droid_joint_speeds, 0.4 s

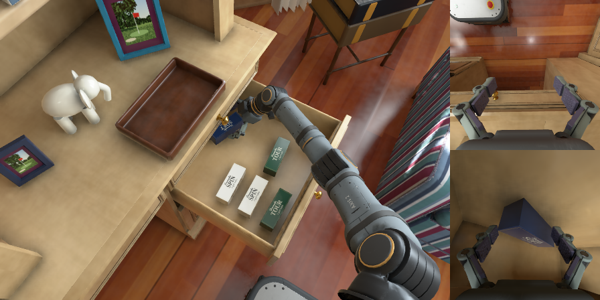R joints 30 43 38 73 -62 -81, 583 -545 33, 55 26 -79, -54 83 -11, 100. L joints -2 134 119 129 -68 22, 402 337 353, 0 0 -100, 0 100 0, 106. Torso joints 389. Camera 274 -25 1029, 24 -37 -90, -85 -52 -1

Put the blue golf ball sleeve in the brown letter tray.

[-0.01, 0.00, 0.01, 0.00, 0.00, 0.01, 0.21, 0.00, 0.00, 0.00, 0.00, 0.00, 0.00, 0.00, 0.000]
